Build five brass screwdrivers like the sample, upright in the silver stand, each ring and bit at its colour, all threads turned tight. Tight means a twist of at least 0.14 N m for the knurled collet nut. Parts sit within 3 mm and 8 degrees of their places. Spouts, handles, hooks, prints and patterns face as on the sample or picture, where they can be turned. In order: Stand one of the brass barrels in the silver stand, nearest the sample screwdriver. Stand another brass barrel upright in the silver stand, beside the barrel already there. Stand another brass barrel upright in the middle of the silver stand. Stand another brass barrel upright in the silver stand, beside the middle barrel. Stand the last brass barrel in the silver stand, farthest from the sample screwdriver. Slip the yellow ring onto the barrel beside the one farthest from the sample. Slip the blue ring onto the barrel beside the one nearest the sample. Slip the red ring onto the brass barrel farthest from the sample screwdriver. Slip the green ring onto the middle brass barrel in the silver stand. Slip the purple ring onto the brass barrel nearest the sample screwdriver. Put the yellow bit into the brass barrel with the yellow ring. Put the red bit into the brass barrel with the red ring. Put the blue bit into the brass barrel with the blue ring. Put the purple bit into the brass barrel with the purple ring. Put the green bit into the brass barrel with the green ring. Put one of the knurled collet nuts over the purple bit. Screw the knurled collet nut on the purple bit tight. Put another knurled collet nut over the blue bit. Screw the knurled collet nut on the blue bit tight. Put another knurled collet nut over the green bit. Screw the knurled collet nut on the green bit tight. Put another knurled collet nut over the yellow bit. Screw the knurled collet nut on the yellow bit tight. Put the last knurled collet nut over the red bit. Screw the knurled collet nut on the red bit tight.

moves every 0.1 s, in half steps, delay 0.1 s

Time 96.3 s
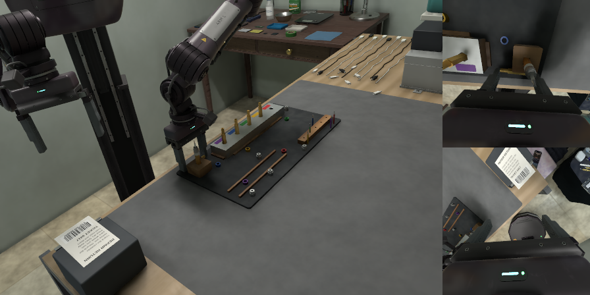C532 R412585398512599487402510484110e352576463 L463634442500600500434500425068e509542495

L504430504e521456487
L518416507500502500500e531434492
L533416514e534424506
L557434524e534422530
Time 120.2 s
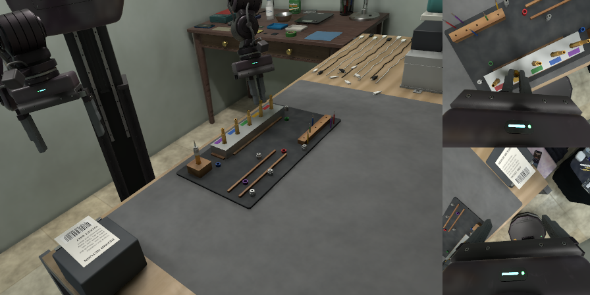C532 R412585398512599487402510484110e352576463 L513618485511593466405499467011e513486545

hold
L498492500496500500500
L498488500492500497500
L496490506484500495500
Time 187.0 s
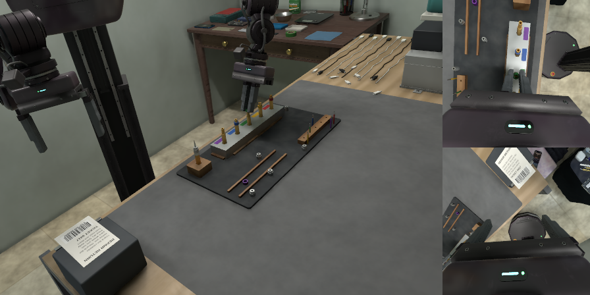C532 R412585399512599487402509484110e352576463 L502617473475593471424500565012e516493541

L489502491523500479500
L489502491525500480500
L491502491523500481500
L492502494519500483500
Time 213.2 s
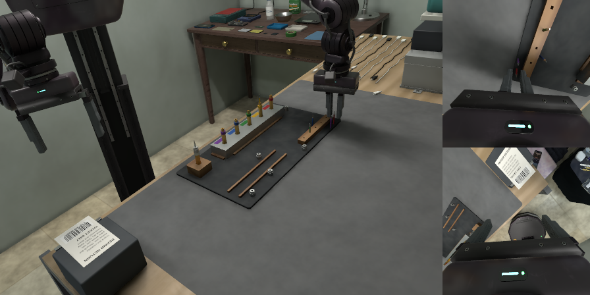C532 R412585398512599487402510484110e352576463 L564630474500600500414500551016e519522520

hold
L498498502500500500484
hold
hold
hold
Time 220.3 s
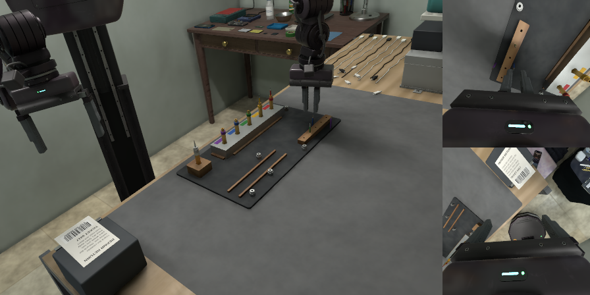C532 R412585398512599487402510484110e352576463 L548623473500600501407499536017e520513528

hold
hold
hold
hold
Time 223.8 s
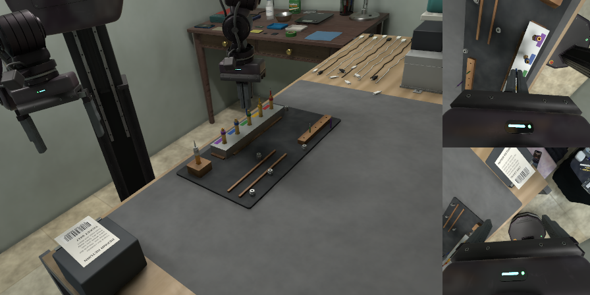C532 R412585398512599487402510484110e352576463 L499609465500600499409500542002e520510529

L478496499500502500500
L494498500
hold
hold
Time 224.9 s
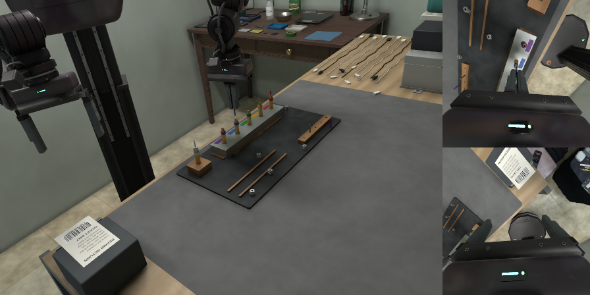C532 R412585398512599487402510484110e352576463 L494608464500600500410500544002e520513527

L498508502
L498508502
L498508502
L498508502
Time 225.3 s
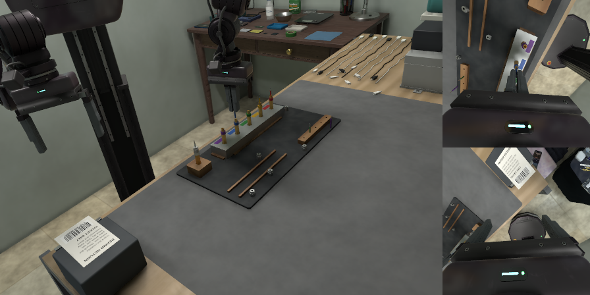C532 R412585398512599487402510484110e352576463 L494611464500600500410500544002e520514527

L498508502
L498510502
L496510502
L496508502
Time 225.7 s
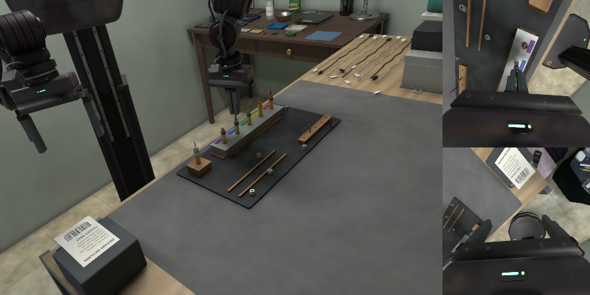C532 R412585398512599487402510484110e352576463 L494613464500600500410500544002e520515527

L498508500
L500506500
L498504502
L498500502500500500500
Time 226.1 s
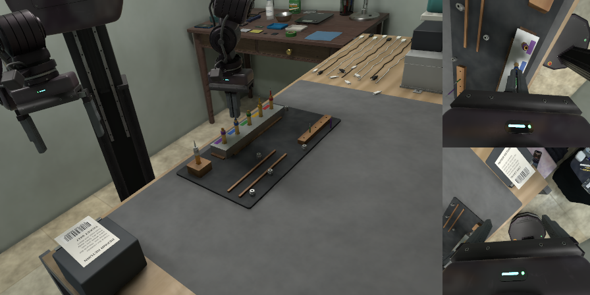C532 R412585398512599487402510484110e352576463 L494615464500600500410500544002e520516526

hold
L498498500
hold
hold
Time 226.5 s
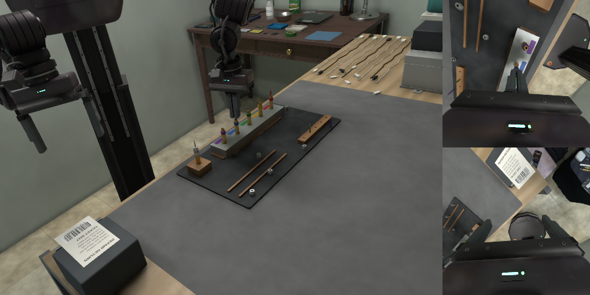C532 R412585398512599487402510484110e352576463 L494615464500600500410500544002e520516526

L498498502500500500511
hold
hold
hold
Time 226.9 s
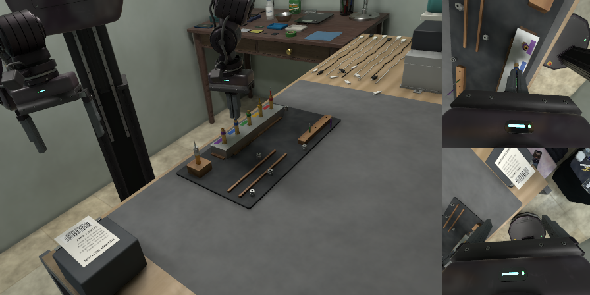C532 R412585398512599487402510484110e352576463 L494615464500600500410500544002e520516526

L498496502
L498488502
L498478500
L502464502
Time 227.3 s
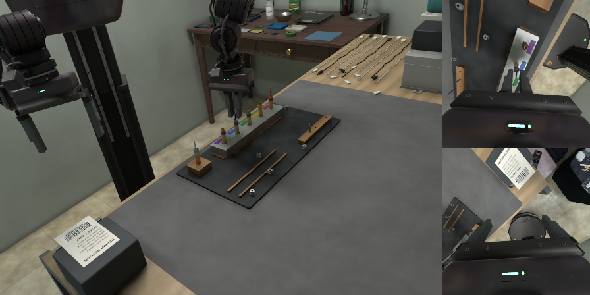C532 R412585398512599487402510484110e352576463 L494614464500600500410500544013e520516527

L512454503
L536466504500502500500
L562486506500504500503
L584506509500504500500
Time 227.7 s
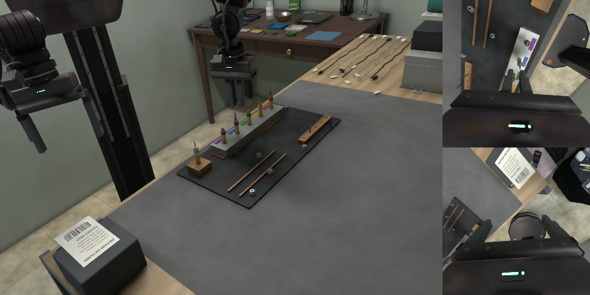C532 R412585398512599487402510484110e352576463 L498607464500600500410500544013e520511529

L596518510500504500500
L598524510
L598526510500502500500
L596526508
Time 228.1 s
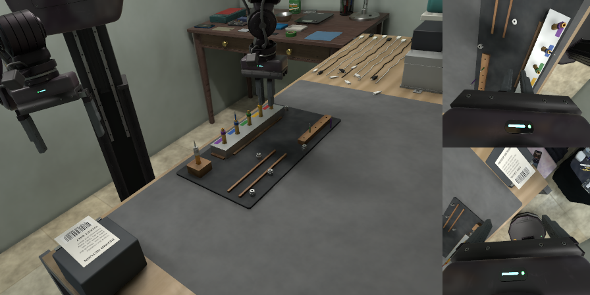C532 R412585398512599487402510484110e352576463 L519610466500600500412500547016e520507532

L596526508500504498500
L598526510
L596528510500502498500
L590528508500504500500e500534466
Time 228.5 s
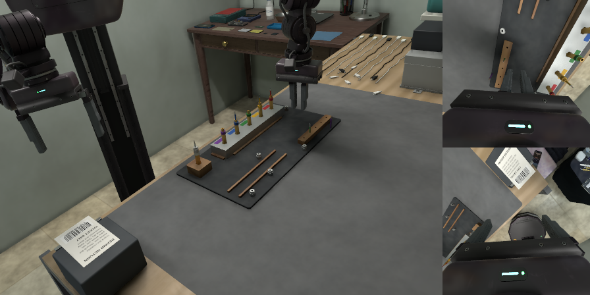C532 R412585398512599487402510484110e352576463 L541616467500600500413499549016e520511529

L580528507500504500500
L560520504
L534514506500502498500
L514504505
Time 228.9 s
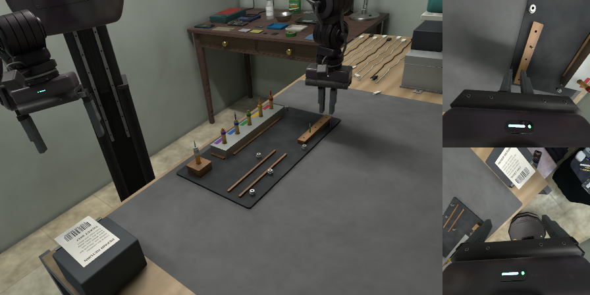C532 R412585398512599487402509484110e352576463 L559623468499600500414499550016e520519521

hold
hold
hold
hold
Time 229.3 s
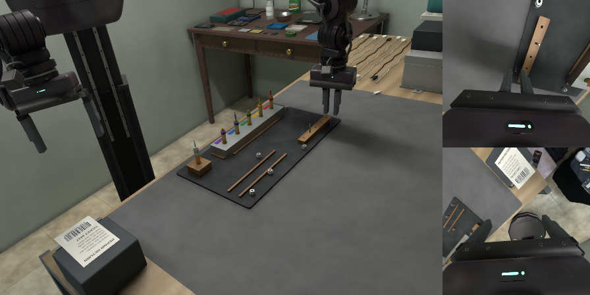C532 R412585398512599487402510484110e352576463 L561624469500600500414500551016e520519520

L498504500
L498512500
L498518502
L498520502
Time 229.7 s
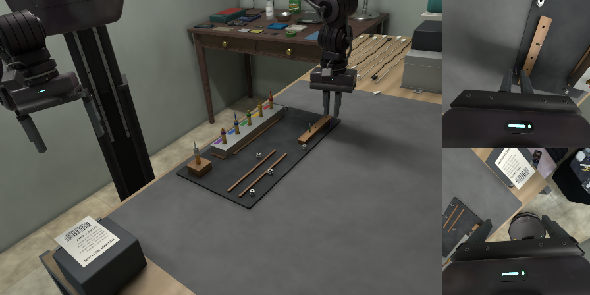C532 R412585398512599487402510484110e352576463 L561626469500600500414500551016e520520520

L496518502
L496514502
hold
hold
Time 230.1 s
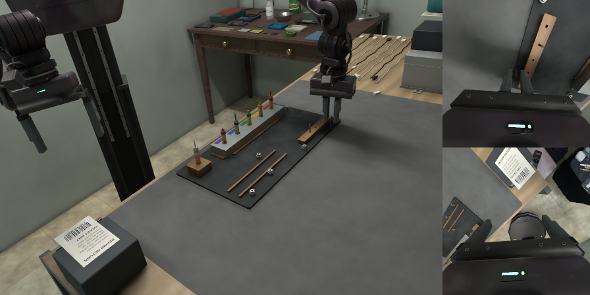C532 R412585398512599487402510484110e352576463 L561630469500600500414500551016e519523518

L498498502500500500484
hold
hold
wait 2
L496496502
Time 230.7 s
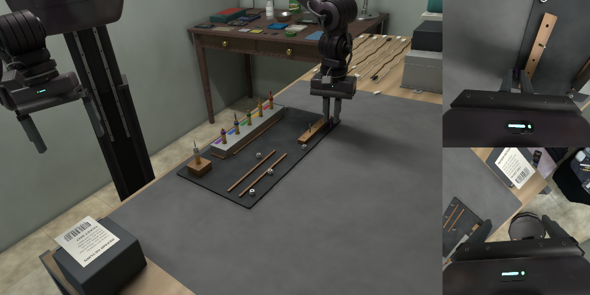C532 R412585398512599487402510484110e352576463 L561630469500600500414499551016e519523518

hold
hold
hold
hold
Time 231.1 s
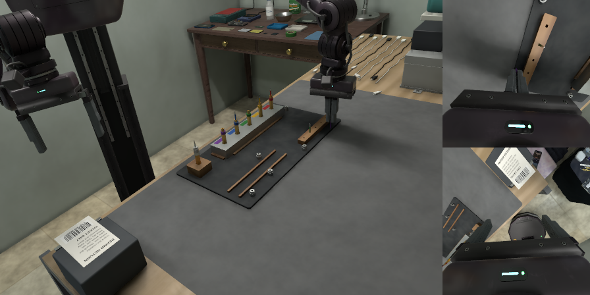C532 R412585398512599487402510484110e352576463 L561630469500600500414500551002e519523518

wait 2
L496490502500502498500
L494480502500504498500
L484472499500512500500
L470468496500522500500
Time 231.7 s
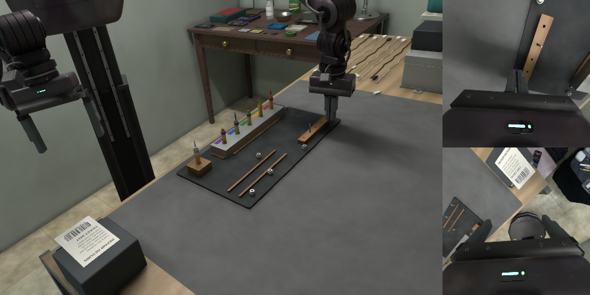C532 R412585398512599487402510484110e352576463 L560627469500600500415500553002e519522519

L446470491500528500500
L425472487500532500500
L407472484500532500500
L399472482500530502500
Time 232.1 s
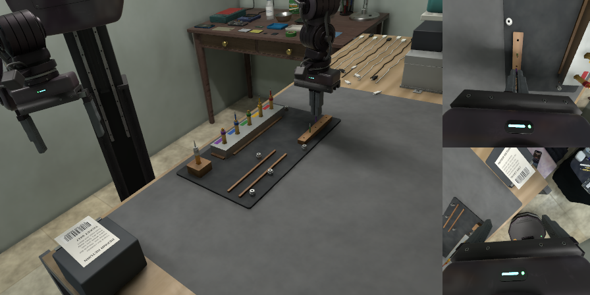C532 R412585398512599487402510484110e352576463 L547621466501600500430500571002e520516524

L397472479500528502500
L395474479500526500500
L395474479500526500500
L395474479500526502500
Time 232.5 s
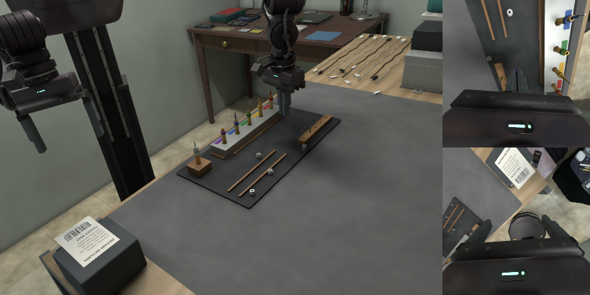C532 R412585398512599487402510484110e352576463 L524616461501600500446500584002e520512527

L395476479500526502500
L397478479500526500500
L399478480500528500500
L403480482500532500500
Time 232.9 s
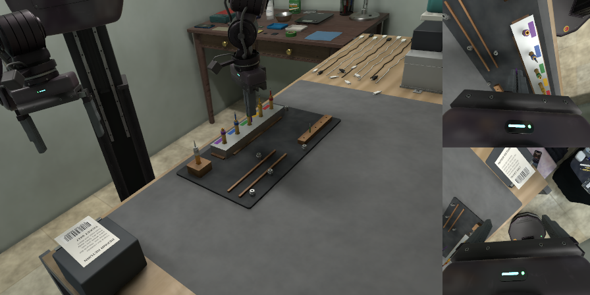C532 R412585398512599487402510484110e352576463 L502611457500600500465500594002e520516524

L419486485500532500500e499526460
L437490488500532500500e499514460
L460494493500524500500e500506472
R498500502 L480498499500514500500e499502484
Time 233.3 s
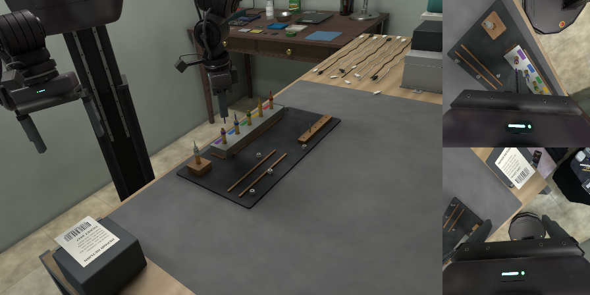C532 R412585398512599487402510484110e352576463 L486608453500600500488500599002e520521516

L492500501500508500500
hold
hold
hold
hold
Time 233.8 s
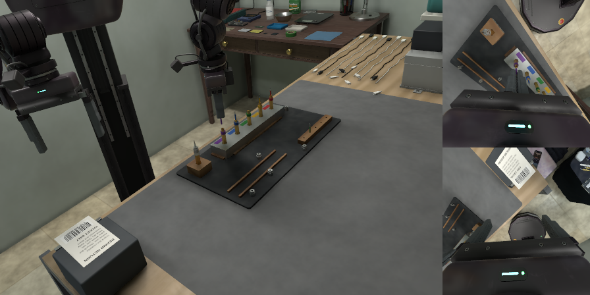C532 R412585398512599487402510484110e352576463 L485608453500600500493500600002e520521514

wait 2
L498500502
L498502502
L498504500e502496494
L498506500e503494492
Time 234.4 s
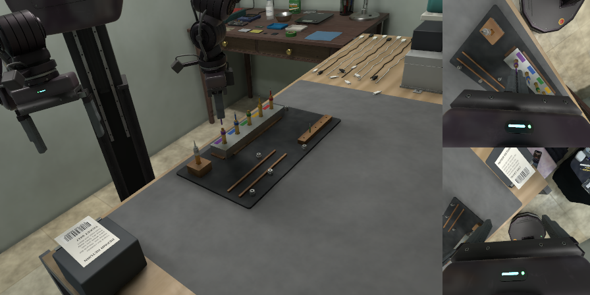C532 R412585398512599487402510484110e352576463 L485609453500600500493500600002e520521514

L498506500e500498494
L498508502
L498510502
L498508502
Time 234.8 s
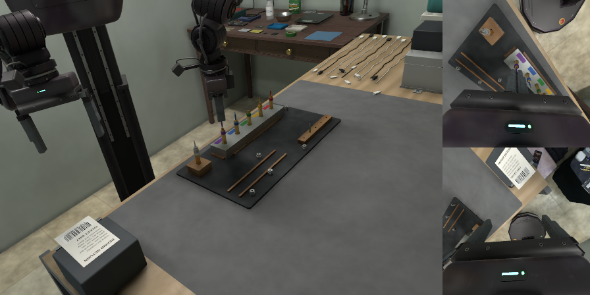C532 R412585398512599487402510484110e352576463 L485611453500600500493500600002e520520513

L498508502
L496510502
L496510502
L498508502
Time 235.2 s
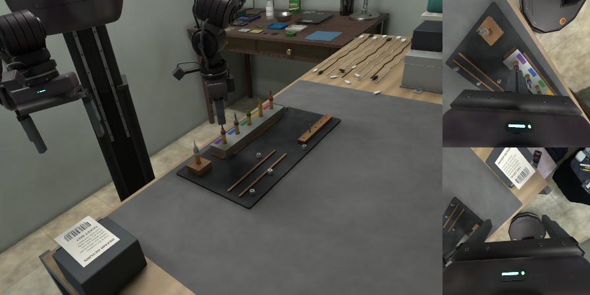C532 R412585398512599487402510484110e352576463 L485613453500600500493500600002e520521513

L498508502
L498508500
L498504500
hold
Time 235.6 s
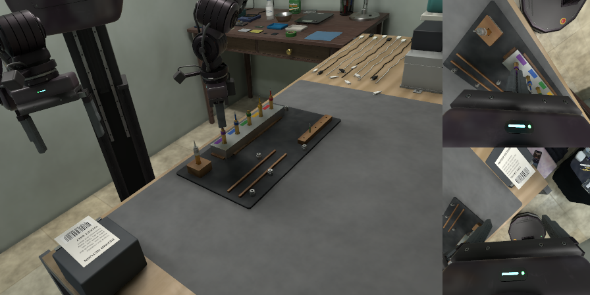C532 R412585398512599487402510484110e352576463 L485615453500600500493500600002e520522513

hold
L498498502500500500511
hold
hold
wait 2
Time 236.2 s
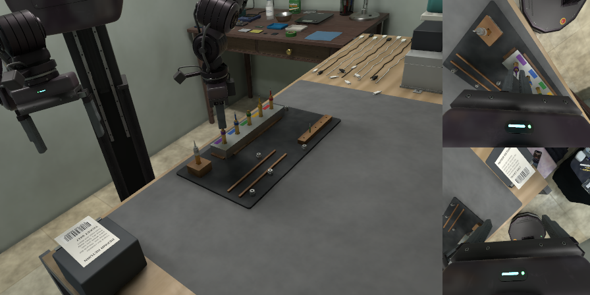C532 R412585398512599487402510484110e352576463 L485615453500600500493500600013e520522513

L498492500500498500500
L500486502500496500500
L512484503500488500500
L526486506500480500503
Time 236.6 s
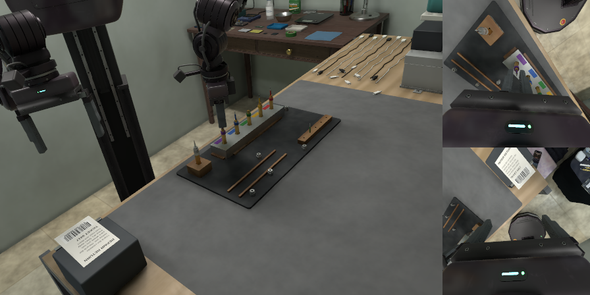C532 R412585398512599487402510484110e352576463 L485614453500600500491500600013e520521513

L548494509500474500500
L567504510500470500500
L581510513500470500500
L589512514500472500500
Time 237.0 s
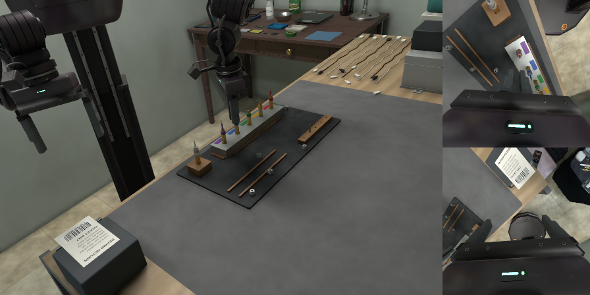C532 R412585398512599487402510484110e352576463 L495613454500600500473500596016e520517518

L591514514500476500500
L591516514500476498500
L591516514500474498500
L589516514498476500500
